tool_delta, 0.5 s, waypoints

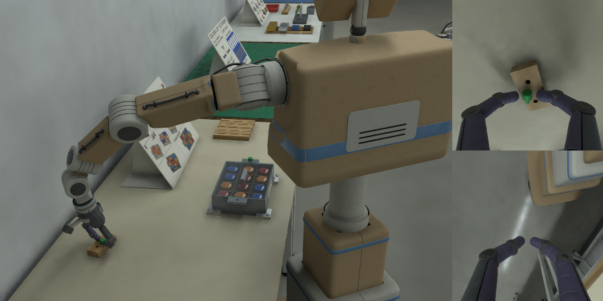R 532 837 1535, -1 100 0, -99 -1 -11, 8, tips 0 -13 146, 0 12 146. L -392 913 1197, 13 98 16, -77 0 64, 26, tips 0 21 130, 0 -21 131. Base. Camera 933, -2 46 89, 100 4 0

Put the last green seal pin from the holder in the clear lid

R500500500500500500501i500500500 L501500500500500500490t500493500i500501500 B500500500
